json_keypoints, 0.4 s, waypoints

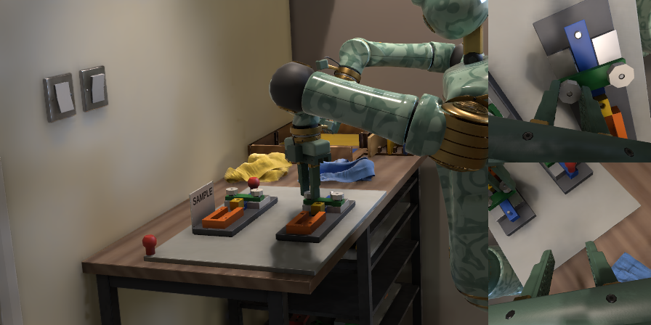R 514 -298 1019, 25 52 -82, 91 -42 1, 42. L 479 -45 918, -1 -1 -100, -83 55 0, 26. Base. Camera -116 1630 1394, 40 -89 -22, -92 -40 -7
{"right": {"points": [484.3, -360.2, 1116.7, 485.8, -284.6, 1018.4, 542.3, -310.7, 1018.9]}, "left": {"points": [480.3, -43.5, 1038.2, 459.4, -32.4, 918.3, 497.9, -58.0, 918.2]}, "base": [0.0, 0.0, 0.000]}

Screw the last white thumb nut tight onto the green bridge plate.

{"right": {"points": [484.1, -360.3, 1116.7, 485.5, -284.7, 1018.4, 542.1, -310.8, 1018.9]}, "left": {"points": [480.1, -44.0, 1038.7, 464.3, -33.9, 918.8, 492.3, -57.1, 918.6]}}
